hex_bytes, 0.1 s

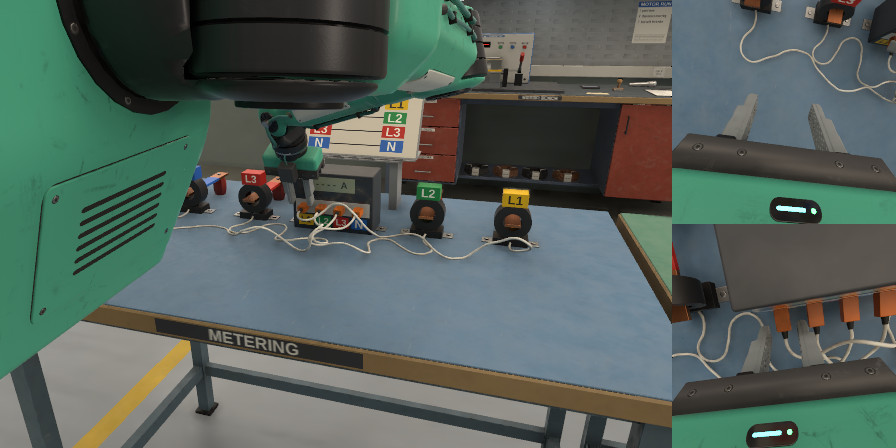R -77 337 1010, 10 92 37, 96 2 -29, 30. L -340 203 944, 12 92 36, 95 0 -31, 60. Base. Camera 419, 0 37 93, 100 1 0

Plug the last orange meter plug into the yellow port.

7B08096DE800800800BA380080080080080080074A800800800
